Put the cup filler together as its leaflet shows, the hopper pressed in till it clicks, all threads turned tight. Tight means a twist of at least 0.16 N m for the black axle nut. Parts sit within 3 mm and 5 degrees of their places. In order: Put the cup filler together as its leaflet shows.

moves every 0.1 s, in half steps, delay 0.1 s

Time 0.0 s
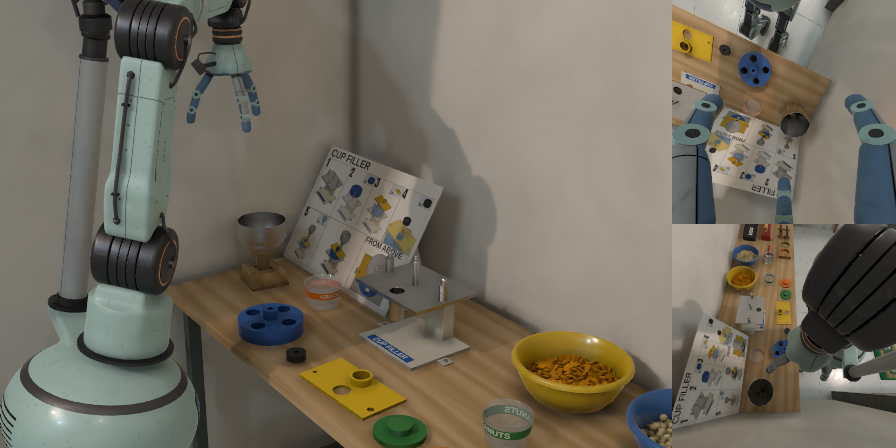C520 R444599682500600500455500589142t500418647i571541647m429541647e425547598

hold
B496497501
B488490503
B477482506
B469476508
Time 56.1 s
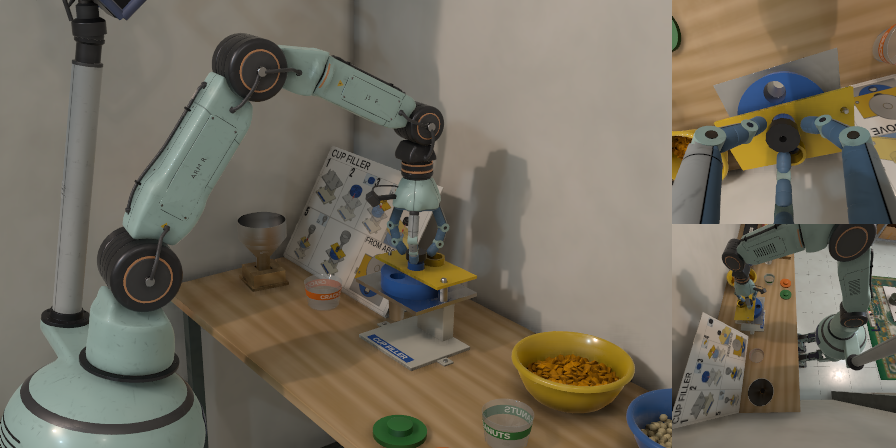C520 R535655639501600498511502599046t500469647i526515646m473515646e461562606

R500500500501394503500
R500500500501394503500
R500500500499392502500
R500500500499398502500
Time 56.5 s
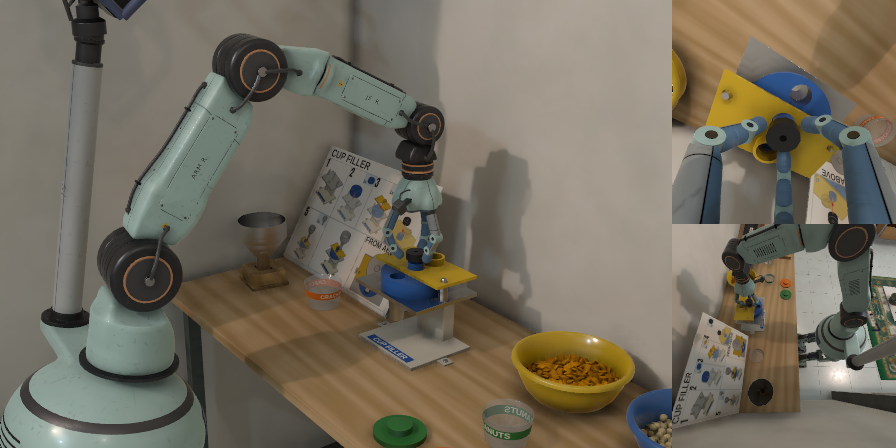C520 R535655639501600498428502570046t500469647i526515646m473515646e461562606

R500500500499422502500
R500500500499448502500
R500500500500472500500
hold
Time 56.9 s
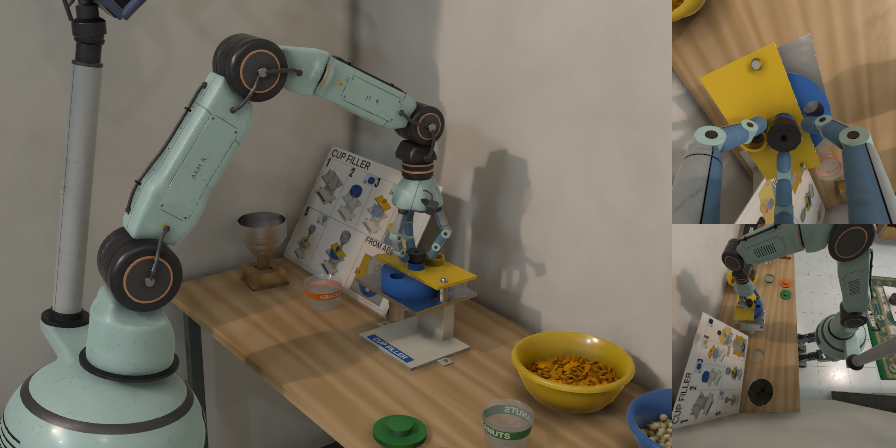C520 R535655639501600498403501525046t500469647i526515646m473515646e461562606

hold
hold
R500500500500504500500t500505500i496498500m504498500
R500500500500510500500
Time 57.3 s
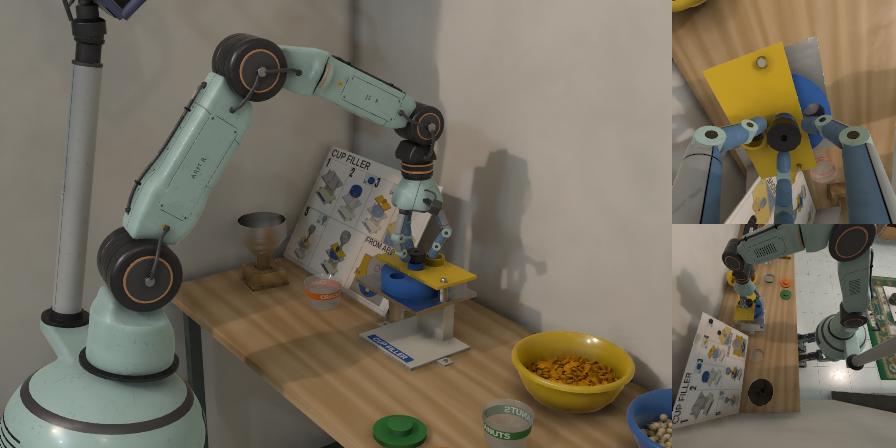C520 R535655639501600498403502523046t500469647i526515646m473515646e461562606

R500500500500516500500t500505500i496498500m504498500
R500500500500524500500t500501500i499499500m502499500
R500500500500542500500t500506498i493496498m507496498
R500500500501562498500t500509496i489494495m511494495
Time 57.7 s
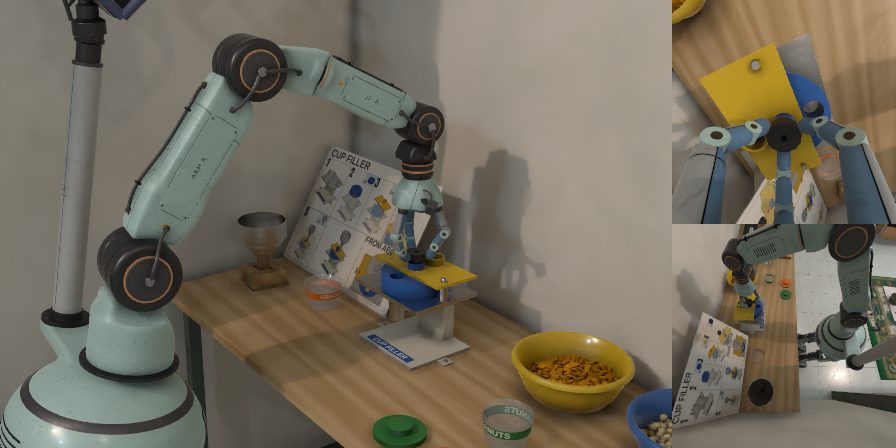C520 R535655639501600498406502535038t500473647i524513647m477513646e461562606

R500500500501584498500t500507497i491496496m508496496
R499500502501600498500t500508497i489495496m508495496
R499500502499606497500t500510496i488494495m510494495
R500500500499608497500t500511496i486493494m512493495
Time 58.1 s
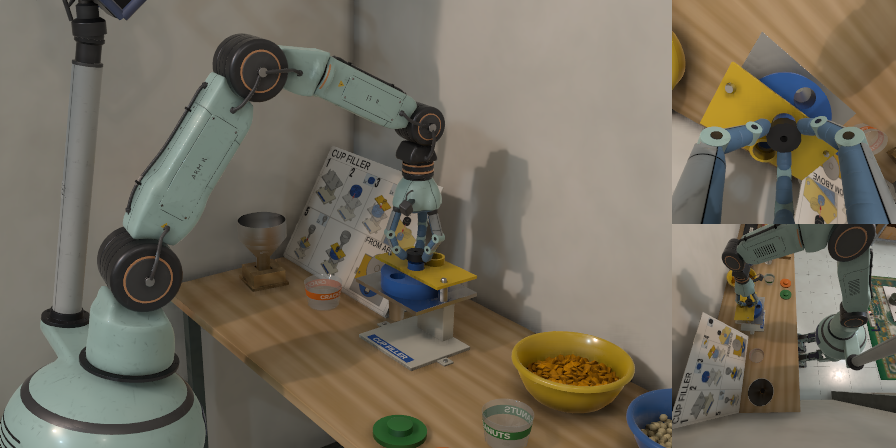C520 R535655639501600498450502587034t500475646i522512646m479512645e462562606

R500500500502608496500t500513495i484492493m514492493
R500498500502608496500t500515494i482491492m516491492
R499498502501608498500i482491491m517490491
R499500502501608498500
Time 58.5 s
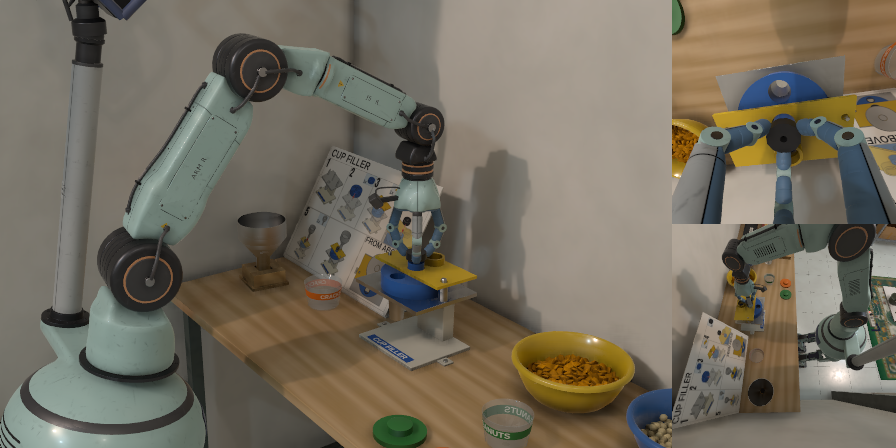C520 R535655639501600498528502596033t500475646i521512646m479512645e462562606

R499500502502608496500
R499498502500608496500
R499498502501606498500
R500500500501608498500
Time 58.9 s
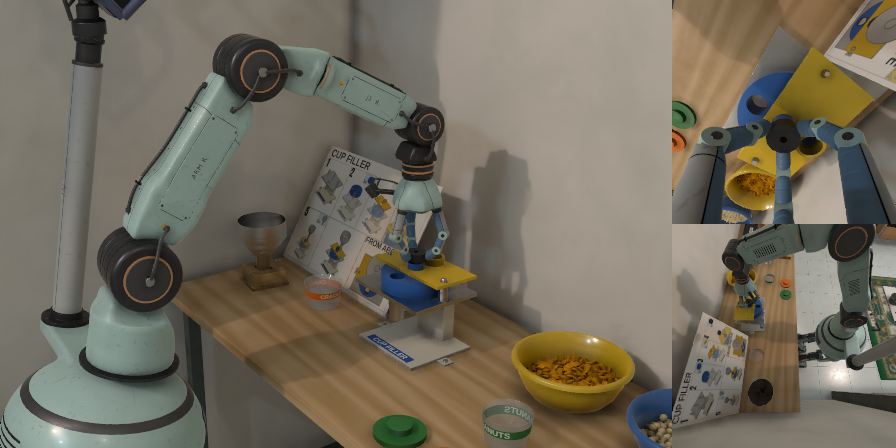C520 R535655639501600498584500554033t500475646i521512645m478512646e462562606

R500498500502608496500
R499498502500608496500
R499498502500608496500
R499498502501606498500
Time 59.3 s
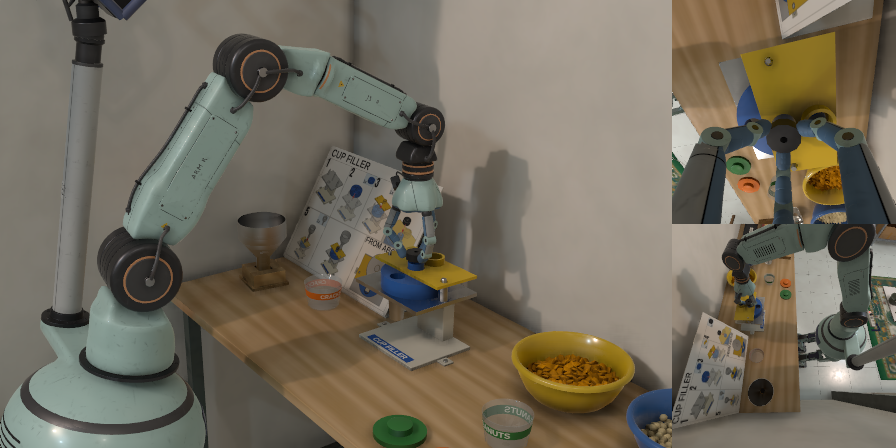C520 R535655639501600498597499477033t500476646i520513645m478512646e462562606

R500498500501608498500i484489492m519490491
R500498500500608496500
R499498502500608496500
R499500502499608497500
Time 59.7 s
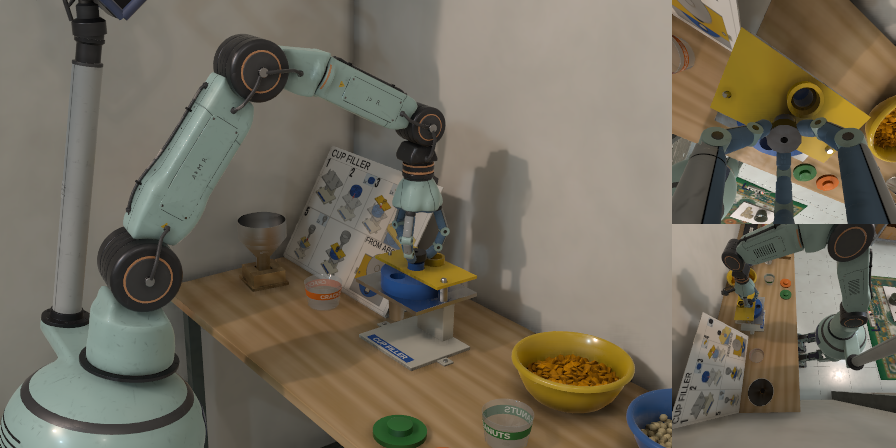C520 R535655639501600498551498414033t500476646i521513646m478512646e462562606

R500500500501608498500
R500500500502608496500
R500500500499608497500
R500498500499604497500i482489491
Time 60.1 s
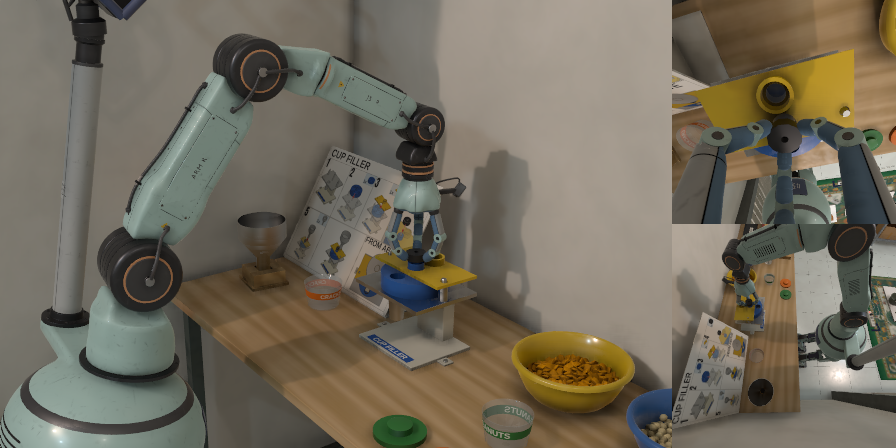C520 R535656639501600498473499404033t500476646i522513646m479513646e461562606

R500500500499582497500
R500500500501554498500
R500498500500526500500
hold
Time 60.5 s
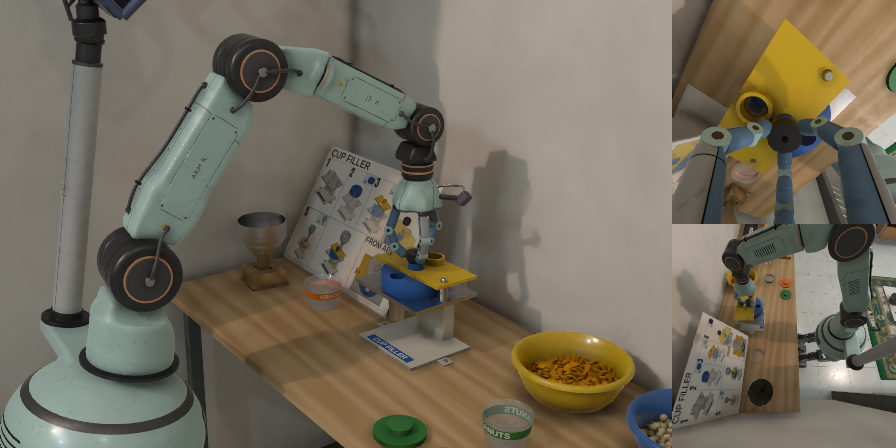C520 R535656639501600498423500436033t500476646i522513646m479513646e462562606

hold
R500500500500500500500
hold
R500498500500498500500t500507497i490495496m509494496
R500498500500494500500t500499500i499500500m501500500
R500500500500488500500t500498500i502501500m498501500
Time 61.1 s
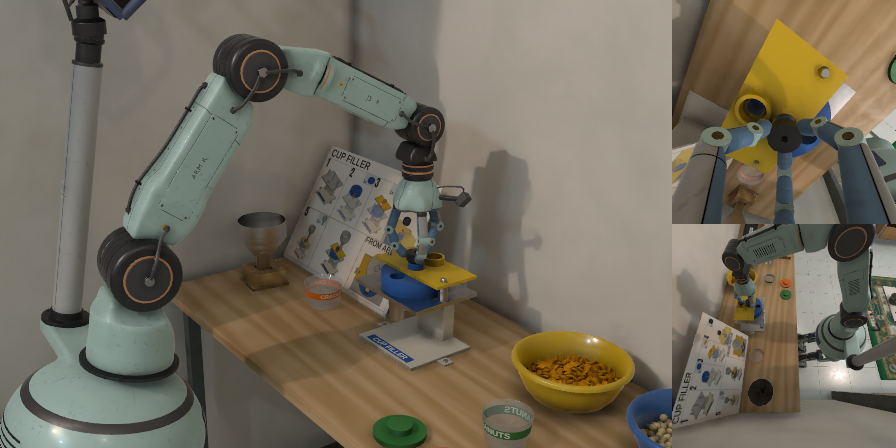C520 R535656639501600498421500439033t500476646i522513646m479513646e462562606

R499500502500480500500t500496500i504502500m497502500
R499500502499464502500
R500500500499442502500
R500500500499424502500t500498500m498501500
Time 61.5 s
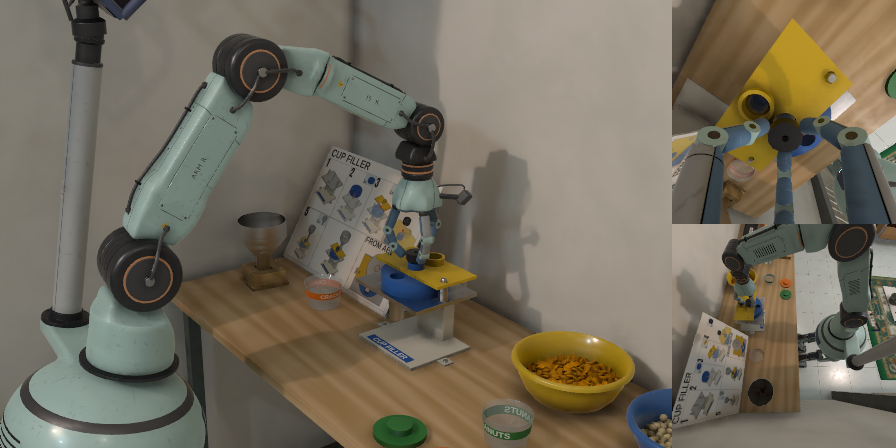C520 R535655639501600498436499423041t500472646i525515646m476514646e462562606

R500500500499408502500
R500500500499398502500i501500500
R501500498499396502500t500499501m498500501
R501500498499396502500t500499501
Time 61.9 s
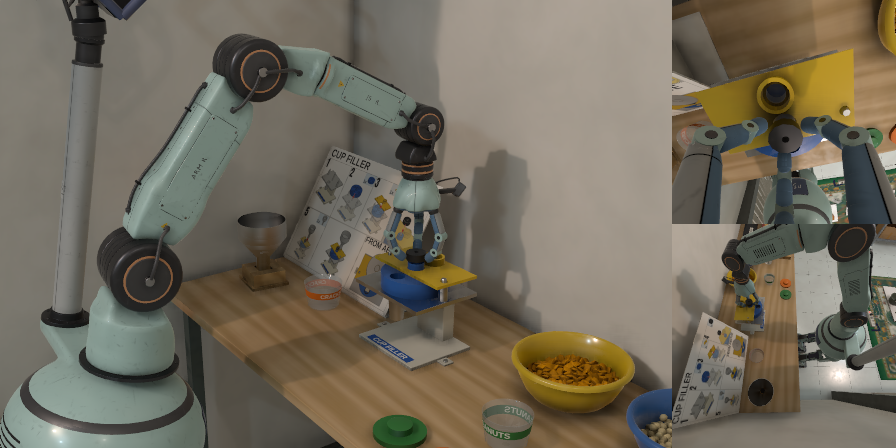C520 R535655639501600498492498400044t500470646i526515646m475515646e462562606

R500500500500394504500
R500500500500394504500
R500500500499396502500
R500500500499396502500
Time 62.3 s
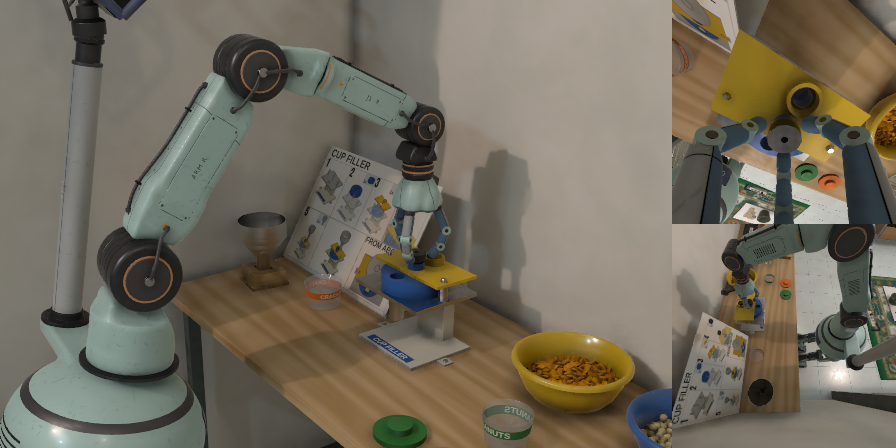C520 R535655639501600498572498431046t500469647i527515646m473515647e461562606

R500500500498394504500
R500500500498396504500
R500500500501396503500
R500500500501394503500
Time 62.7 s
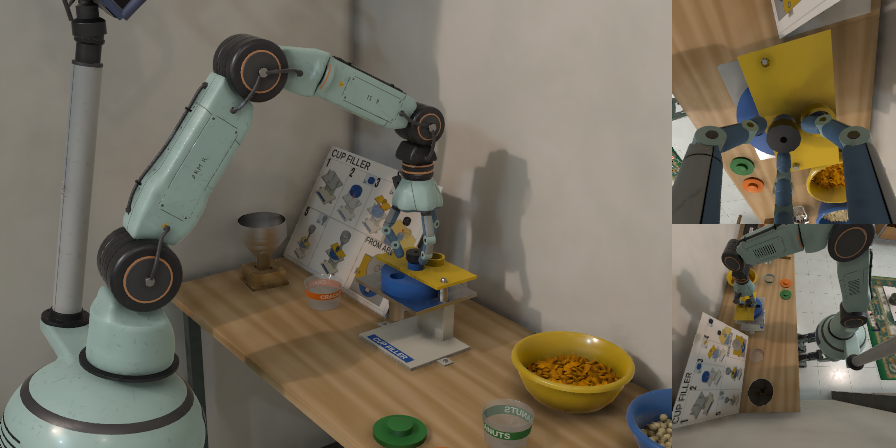C520 R535655639501600497600499492046t500469647i527515646m473515647e462562606

R500500500499396502500
R500500500499396502500
R500500500498394504500
R500500500498394504500
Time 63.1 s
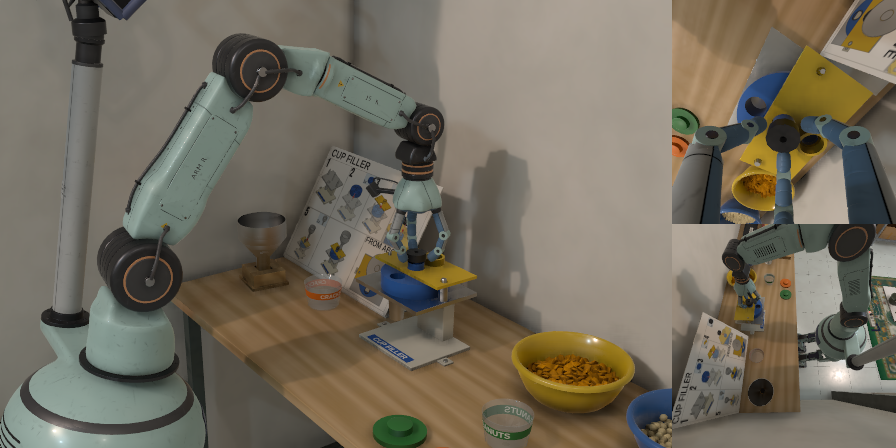C520 R535655639501600498569500572046t500469647i527515646m473515647e462562606

R499500502499396502500
R500500500499396502500
R500500500499394502500
R500500500498396504500
